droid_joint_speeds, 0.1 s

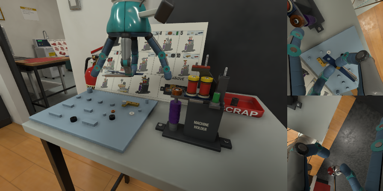R joints 112 71 -91 112 -64 85 -10, 403 -239 245, 0 -1 -100, -34 -94 1, 30, tips 0 -21 111, 94 0 111, 0 22 111, -93 0 111. L joints 81 52 -65 113 -86 94 -87, 405 160 143, 0 -1 -100, -96 -27 1, 7, tips 0 10 111, 75 0 122, 0 -11 111, -84 0 119. Torso joints 469. Base. Head 22 24. Camera 162 35 216, 85 34 -41, 37 -93 0

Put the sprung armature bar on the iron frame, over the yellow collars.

[0.00, 0.00, 0.00, 0.00, 0.00, 0.00, 0.00, 0.76, 0.000, 0.000, 0.000, 0.000, 0.000, 0.000, 0.000, 0.000, 0.000, 0.000, 0.000, 0.000, 0.48, -0.57, 0.10, -0.57, 0.25, 0.32, -0.64, 1.00, 0.000, 0.000, 0.000, 0.000, 0.000, 0.000, 0.000, 0.000, 0.000, 0.000, 0.000, 0.000, 0.000, 0.000, 0.000, 0.00, 0.00, 0.00]
